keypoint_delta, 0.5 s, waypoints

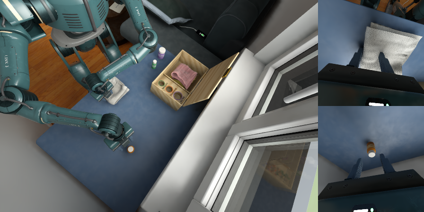R -35 710 57, 23 95 -22, 71 0 71, 51. L -162 816 332, 9 99 11, 61 -15 78, 47. Base. Camera 1576, 16 93 33, 99 -17 0

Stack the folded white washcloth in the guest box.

R500500500 L504501504482505478515496521 B500500500
